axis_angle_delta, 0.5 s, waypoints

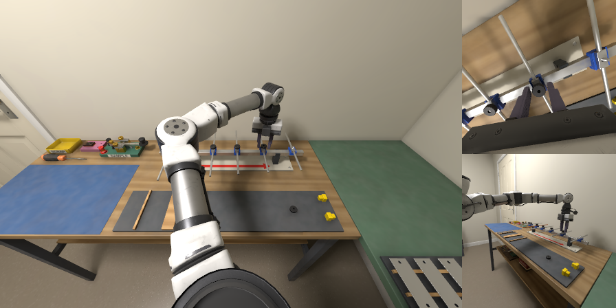R 818 -142 914, 0 -1 -100, -22 -98 1, 33. Base. Head 0 42. Camera 254 0 1368, 74 0 -67, 0 -100 0

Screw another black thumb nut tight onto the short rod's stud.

position: 0.0 0.0 0.0; rotation: 0.00 0.01 1.00 69.5
